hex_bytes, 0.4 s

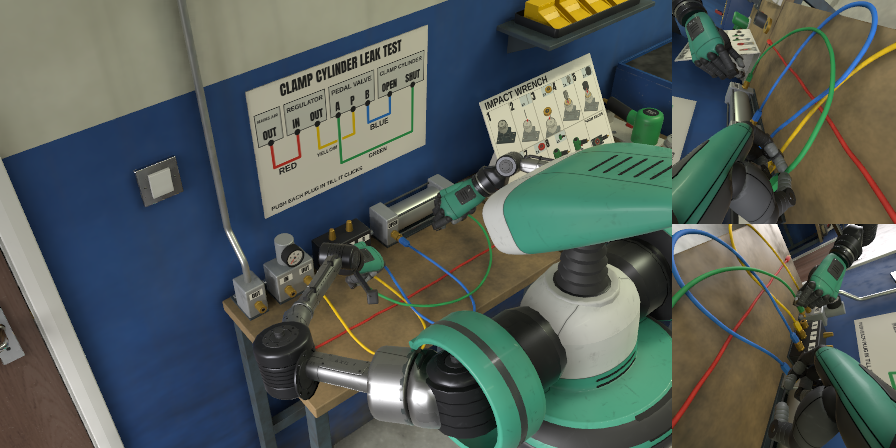R 201 1054 1305, -23 88 42, -88 0 -48, 8, tips 17 31 106, 18 64 108, 6 43 74, -10 40 66, -21 40 59. L -10 1092 1160, -26 91 33, -79 0 -61, 0, tips 17 -38 108, 19 -53 109, 7 -46 62, -10 -44 56, -22 -42 51. Base. Camera 1139, -4 62 78, 100 6 0

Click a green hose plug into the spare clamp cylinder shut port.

800800800800800800EAF8008008008008008008008008008008008008008008007EA82C8AE7F08337DCFFF800800800800800800800800800800800800800800800800800800
